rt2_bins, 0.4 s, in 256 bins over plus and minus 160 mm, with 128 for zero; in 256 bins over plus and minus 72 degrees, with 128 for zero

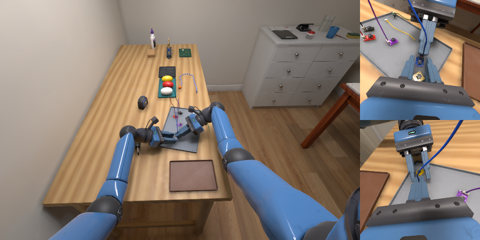R 648 -106 40, -11 84 -53, 99 13 1, 1. L 646 -75 24, 14 -85 -50, -99 -16 0, 30. Camera 110 -15 707, 69 -13 -72, -18 -98 0

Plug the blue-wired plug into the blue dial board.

0 128 128 128 128 128 128 255 128 128 127 128 128 128 255
